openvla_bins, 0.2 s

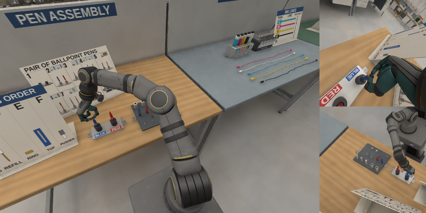R -317 58 640, 21 63 75, -83 52 -20, 4, tips 15 26 91, 15 49 91, 6 37 57. Base. Camera 615, 0 -67 -74

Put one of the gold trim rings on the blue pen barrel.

128 128 128 128 128 128 2 128 128 128 128 128 128 128 128 129 128 128 128
